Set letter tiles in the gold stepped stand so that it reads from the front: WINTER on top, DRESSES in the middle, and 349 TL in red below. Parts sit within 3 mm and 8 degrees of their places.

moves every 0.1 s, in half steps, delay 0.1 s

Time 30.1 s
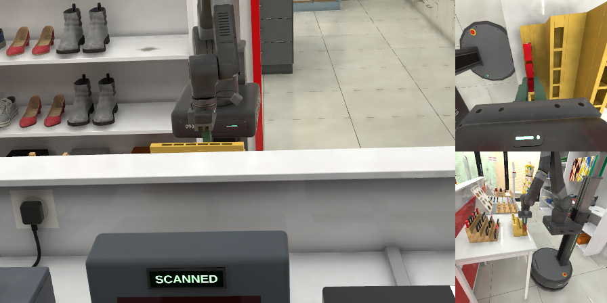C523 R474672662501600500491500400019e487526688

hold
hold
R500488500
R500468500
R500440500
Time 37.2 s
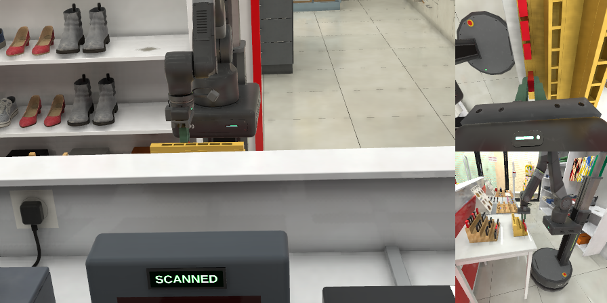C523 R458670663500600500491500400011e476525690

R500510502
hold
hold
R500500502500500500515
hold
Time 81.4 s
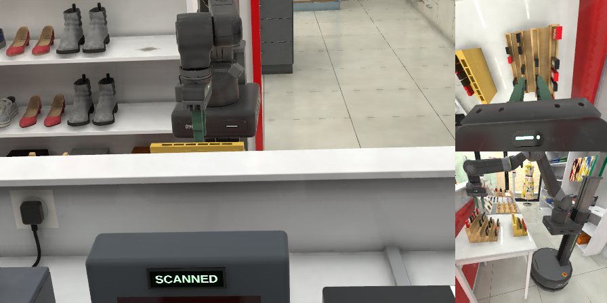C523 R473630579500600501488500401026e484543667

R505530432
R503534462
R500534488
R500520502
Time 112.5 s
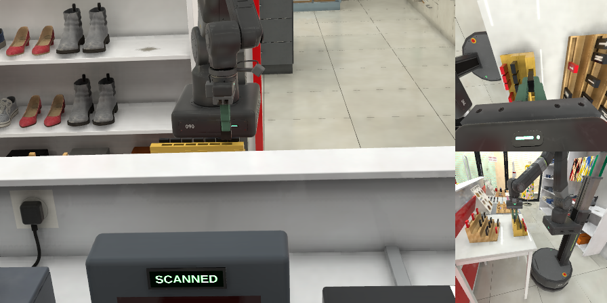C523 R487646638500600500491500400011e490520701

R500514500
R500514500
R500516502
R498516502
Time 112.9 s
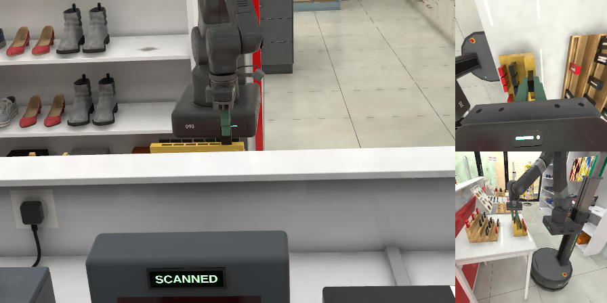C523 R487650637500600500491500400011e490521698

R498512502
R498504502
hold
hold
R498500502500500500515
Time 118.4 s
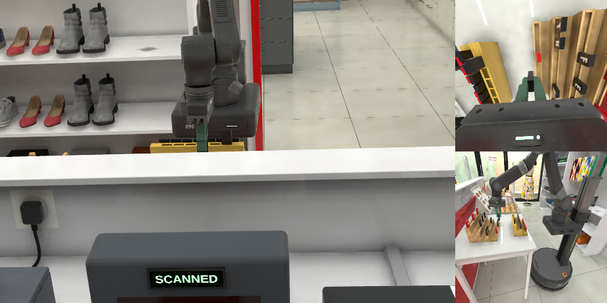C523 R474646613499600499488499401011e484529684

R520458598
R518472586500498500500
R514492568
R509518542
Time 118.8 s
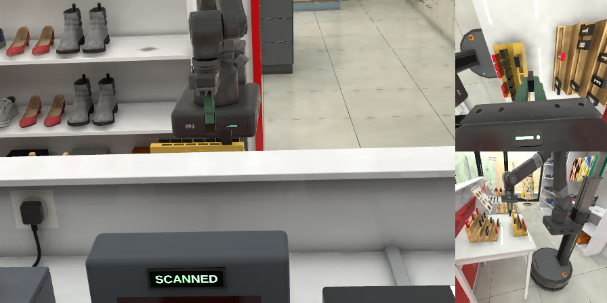C523 R478638633500600499490499400011e485518703

R504540518
R500544506
R500532502
R498516502
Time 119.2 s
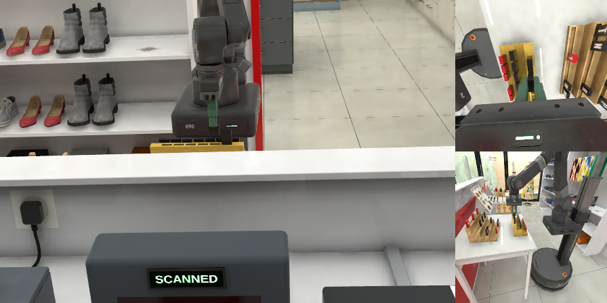C523 R479644638500600500491500400011e486519702

hold
hold
hold
R500506500
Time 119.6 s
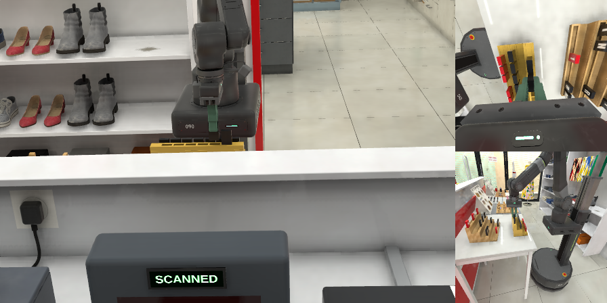C523 R479646638500600500491500400011e486519701

R500514500
R500516502
R500514502
R500516502
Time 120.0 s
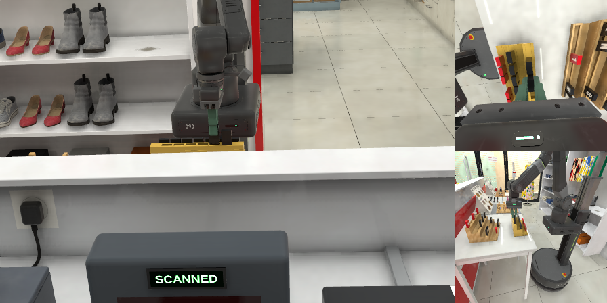C523 R479649638500600500491500400011e487520699

R500518502
hold
R500502502
hold
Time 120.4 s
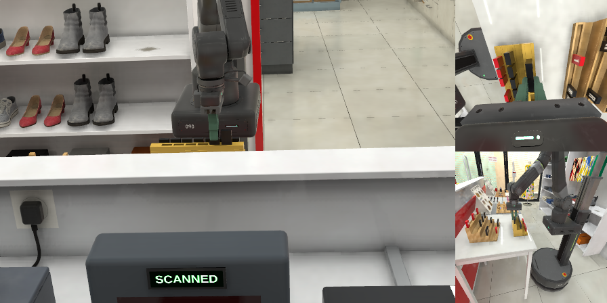C523 R479652638500600500491500400011e487522696

hold
R500500502500498500515
hold
hold
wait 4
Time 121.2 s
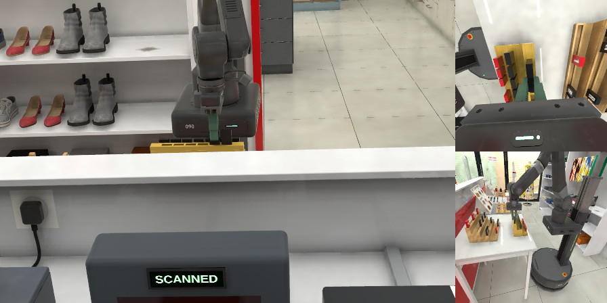C523 R479652638500600500491500400011e487522696

hold
hold
hold
R500488502
R500470502
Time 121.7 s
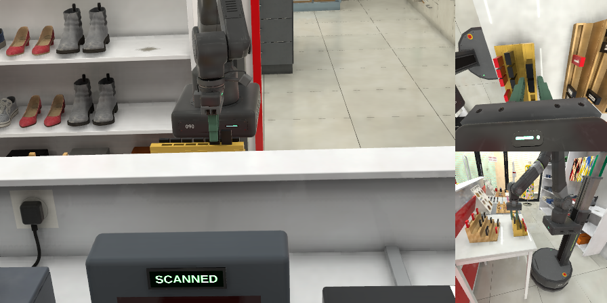C523 R479652638500600500491500400026e487522696

R500444500
R500416498500502500500
R500404490
R502410480
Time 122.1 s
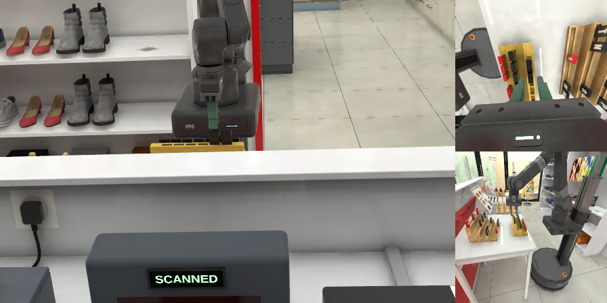C523 R480641638500600499491499400026e486518704

R507434460502502500500
R511466438
R514502420500502500500
R514528410
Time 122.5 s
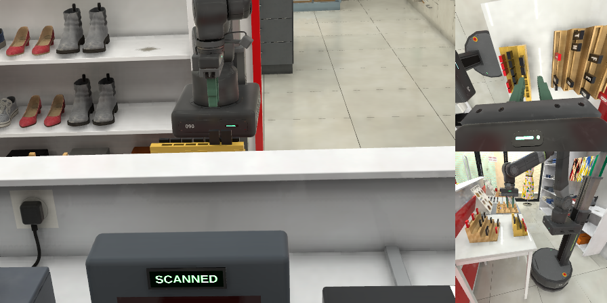C523 R481627629500600500490500401026e485517706

R516544408500502500500
R516554408
R514560410
R514562412498502500500
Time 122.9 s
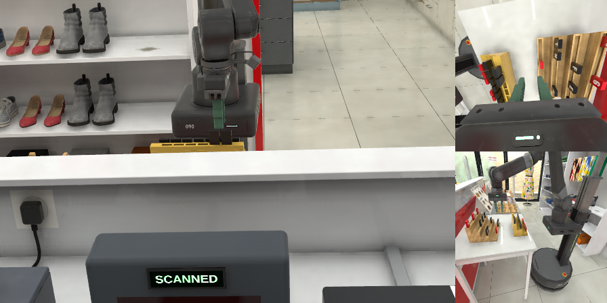C523 R484635609500600501488501401026e488527687

R514562420
R512564430
R507560450
R502550478
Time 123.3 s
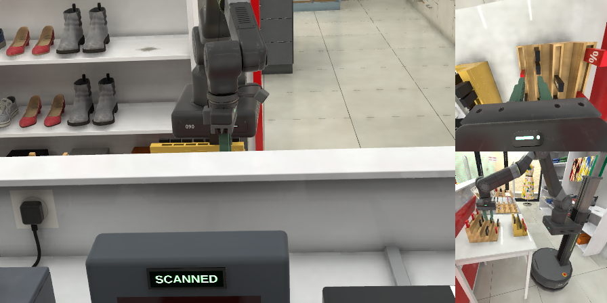C523 R487649592500600501488501401026e491541670

R500532496
R500514502
hold
hold
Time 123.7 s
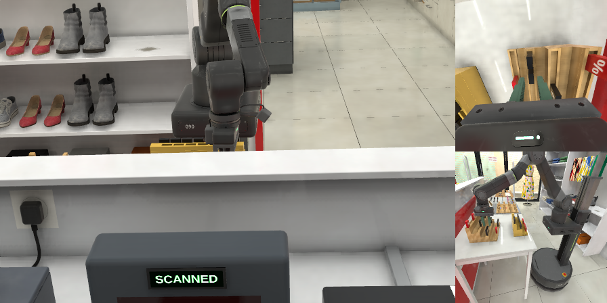C523 R487657588500600500488500401026e492546665

hold
R498512502500502500500
R498528502
R498534502
R500530502
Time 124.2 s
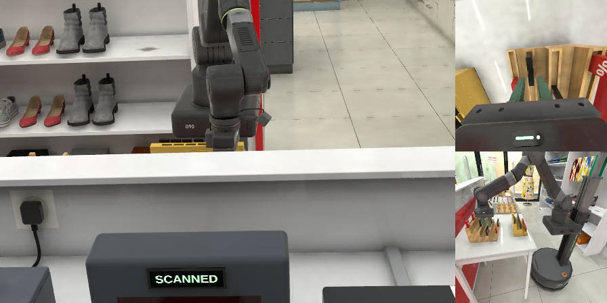C523 R487660588500600500487500401026e492547664

R500518502
hold
hold
R498498502498500498481
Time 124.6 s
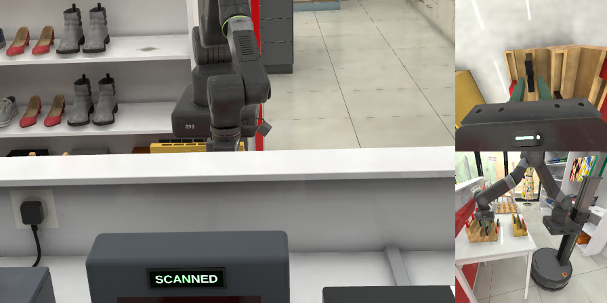C523 R487665588500600500487500401026e492550662

hold
R500498502500500500500
hold
hold
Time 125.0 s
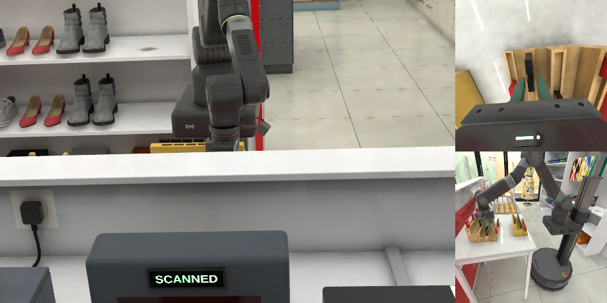C523 R487664588500600500487500401014e492549662

R498498502
R498496504
R498480504
R498460510500500500504
R489444534
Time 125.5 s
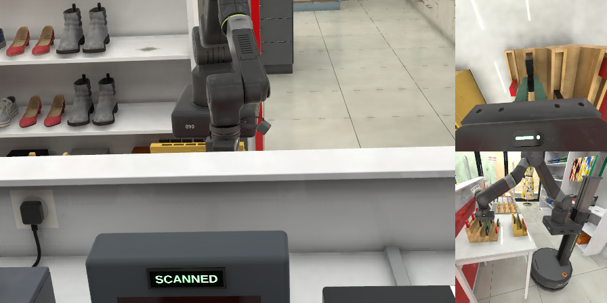C523 R487663589500600500487500401011e492548663

R481436560
R474432577500498500500
R472432585
R472434589502498500500
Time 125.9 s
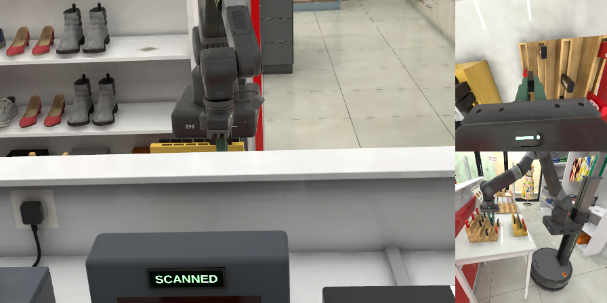C523 R484650599500600499487499401011e489536674

R472438593502498500500
R470440595500498500500
R470444595500498500500
R470458591502498500500
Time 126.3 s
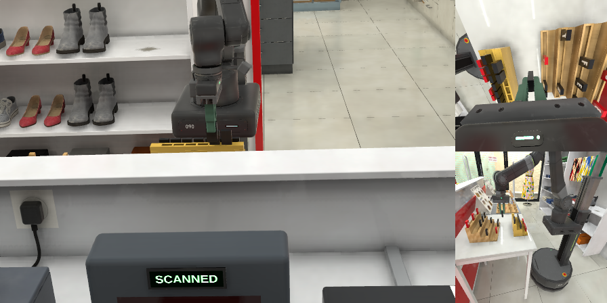C523 R478637619500600499489499401011e485523694

R474476583502498500500
R481508564502498500500
R487538542
R494558522
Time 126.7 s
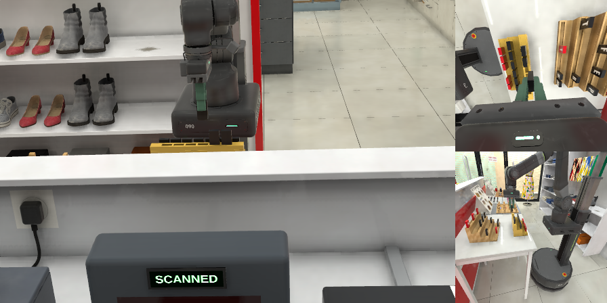C523 R473632636500600499490500400011e483516709

R498562508
R500550502
R500534502
R500516502
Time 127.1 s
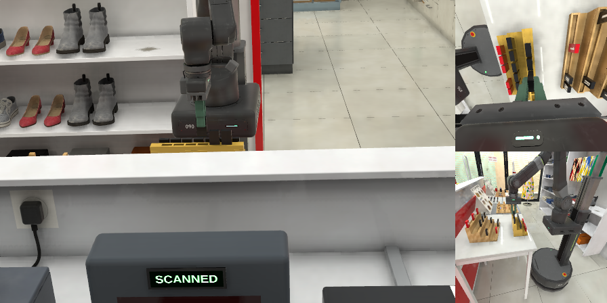C523 R472644639500600500490501400011e483519702

R500504502
hold
hold
R498506502
R498514502
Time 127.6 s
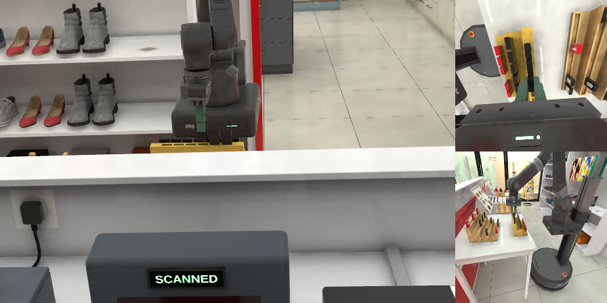C523 R472647639500600500490500400011e483520700

R500516502
R500516502
R500516502498498500500
R500516502
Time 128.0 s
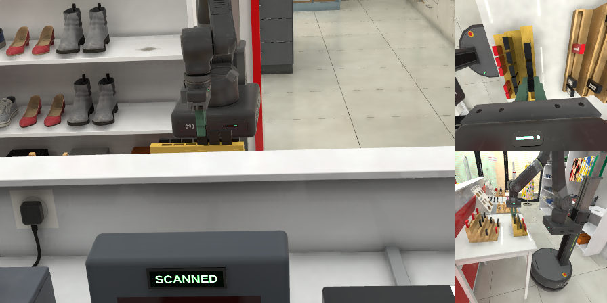C523 R472650639500600500490500400011e483521698

R500510502
hold
R500500502
hold
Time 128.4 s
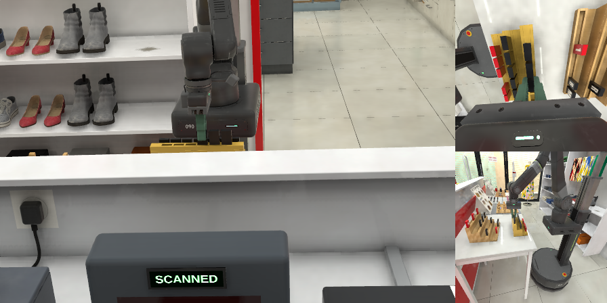C523 R472652639500600500491500400011e483522696

hold
hold
R500500502500500500515
hold
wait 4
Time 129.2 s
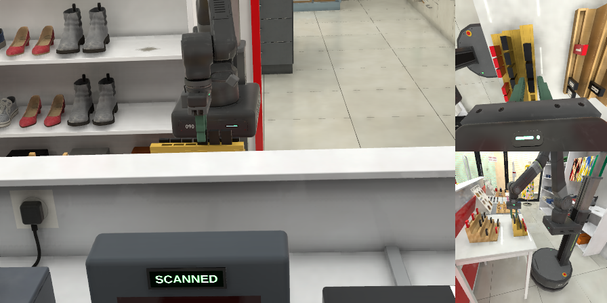C523 R472653639500600500491500400026e483522696

R500488502
R500472502
R500448500
R500424500
R504410494500502500500
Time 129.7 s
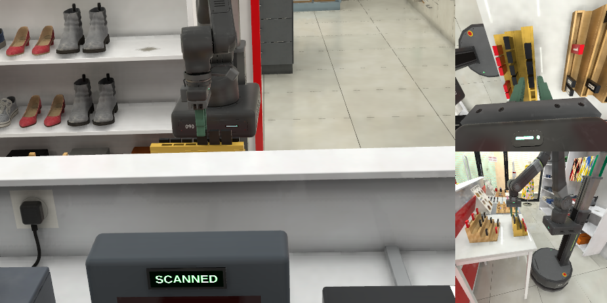C523 R472647639500600500491500400026e483519700

R508410484
R517428466
R525456451502502500500
R533488435
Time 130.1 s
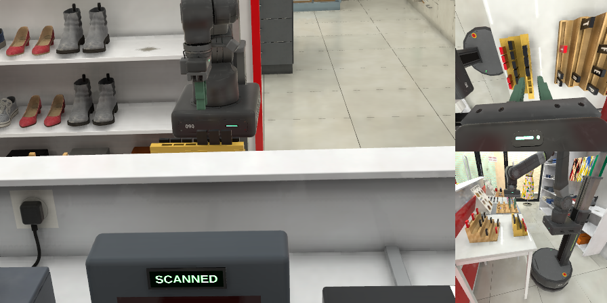C523 R474629635500600499490499400026e483516710

R538514421500502500500
R542530417
R542540417
R540546419498502500500
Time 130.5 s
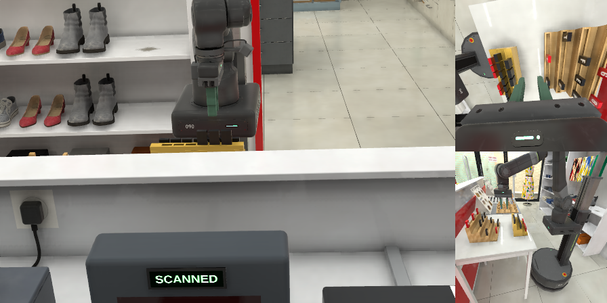C523 R481630619500600500489500401026e486522696

R538550421
R540550423
R540554425
R534556431498502500500
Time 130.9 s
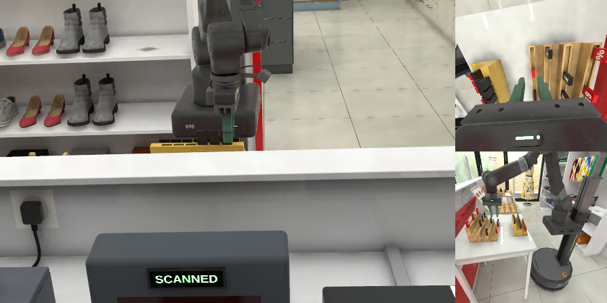C523 R490641601500600500488500401026e492533679

R527556441
R519550460
R508544484
R502528498
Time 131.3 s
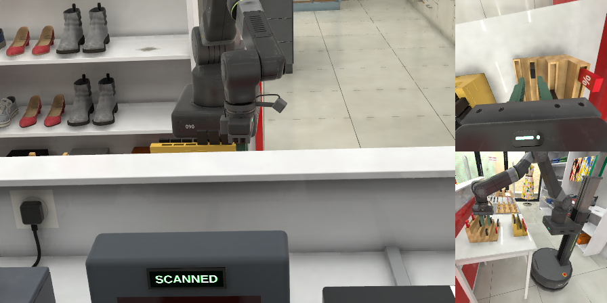C523 R496653588499600500487500401026e496545667

R500512502
hold
R498498502
hold
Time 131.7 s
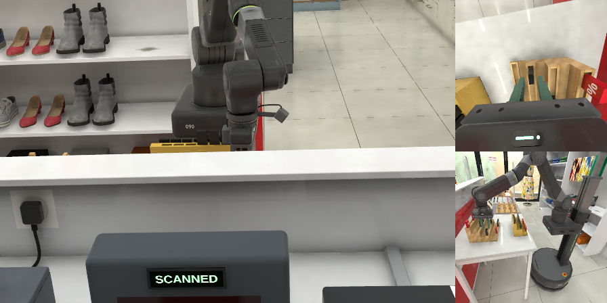C523 R496657587500600500487500401026e497547665

hold
hold
R498498502
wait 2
R498498502
hold
R498500502
R500514502
R500528502
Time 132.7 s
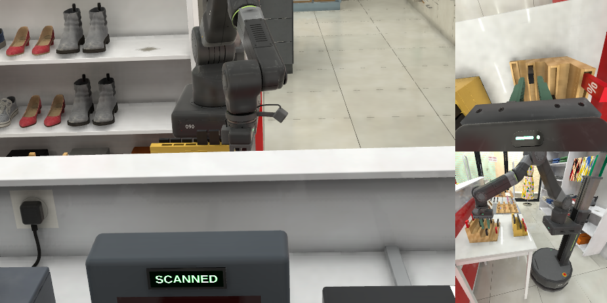C523 R496657587500600499487499401026e496547665

R500532502
R498530502
R498518502
hold
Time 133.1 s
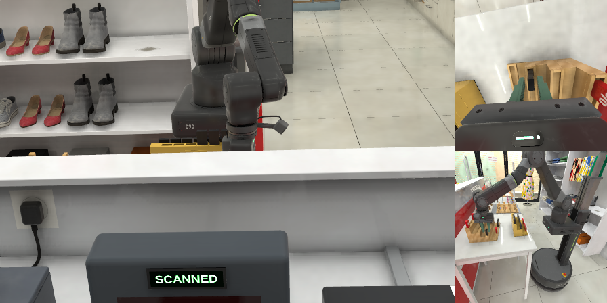C523 R496664587500600500487500401026e497550663

R500498502500502498500
R500498502500502498481
R498500502500500500500
hold
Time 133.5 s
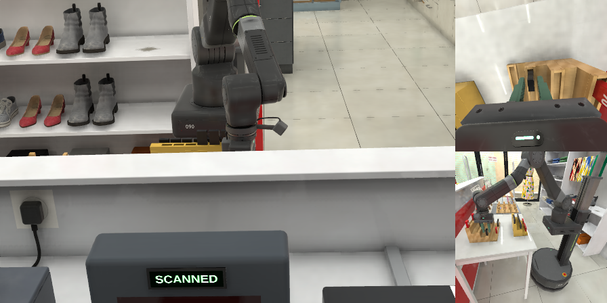C523 R496664587500600500486500401026e497550662

R500498502
hold
hold
hold
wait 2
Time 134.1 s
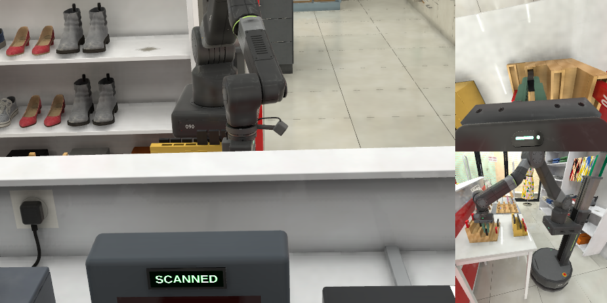C523 R496664587500600500487500401011e497550662

hold
R498488504
R498472504500500500504
R490456518
R475446539
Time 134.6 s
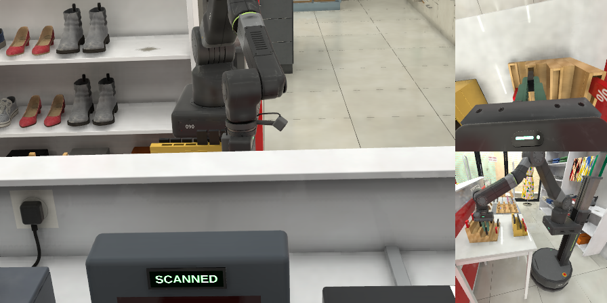C523 R496661588500600500487500401011e497549663

R463442559
R454440571502498500500
R450442577
R448444581500498500500
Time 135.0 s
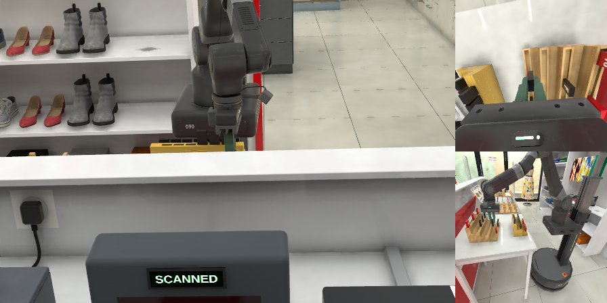C523 R488648601500600500488500401011e492537674

R448446581500498500500
R448446583502498500500
R448450583
R448454585500498500500
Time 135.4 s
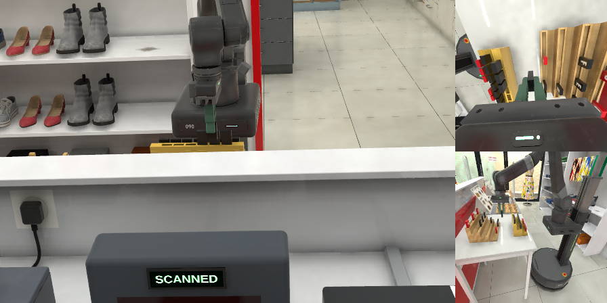C523 R477637618501600500489500401011e486525690

R448464583
R450476579502498502500
R461502563502498502500
R475534543
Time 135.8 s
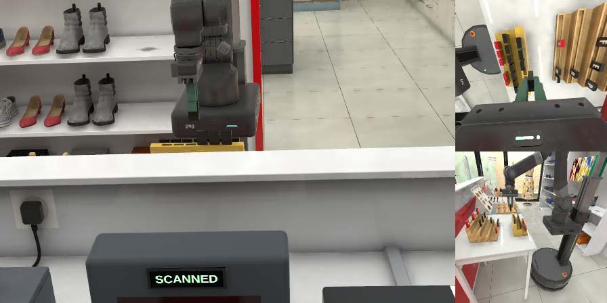C523 R466631635500600500490500400011e481517707

R485554524
R494560510
R498552504
R500540502
